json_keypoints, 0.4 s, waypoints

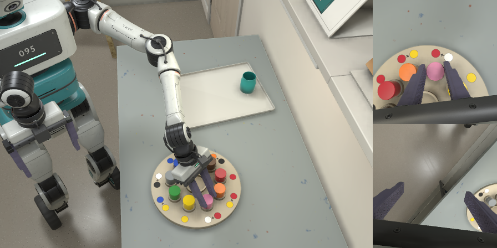R 466 -100 313, 0 0 -100, 0 100 0, 128. L 723 240 72, 46 10 -88, 20 -98 0, 38. Camera 1108 -157 1123, -49 39 -78, 62 79 1
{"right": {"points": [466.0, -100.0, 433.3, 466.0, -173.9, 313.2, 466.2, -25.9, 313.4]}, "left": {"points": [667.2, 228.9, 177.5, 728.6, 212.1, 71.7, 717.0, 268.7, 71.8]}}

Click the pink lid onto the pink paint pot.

{"right": {"points": [466.2, -100.0, 433.2, 466.1, -173.9, 313.1, 466.4, -25.9, 313.2]}, "left": {"points": [668.0, 229.0, 178.4, 730.7, 204.8, 72.6, 716.1, 276.1, 72.6]}}
